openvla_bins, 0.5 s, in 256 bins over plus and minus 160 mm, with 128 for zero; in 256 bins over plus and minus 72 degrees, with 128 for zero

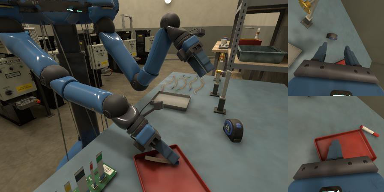R 85 177 413, 75 66 -4, 1 -7 -100, 0. L 224 -93 521, 56 82 -10, -1 -11 -99, 56. Camera 369, -2 -90 -43

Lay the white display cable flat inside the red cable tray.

128 128 128 128 128 128 38 128 128 128 128 128 128 151
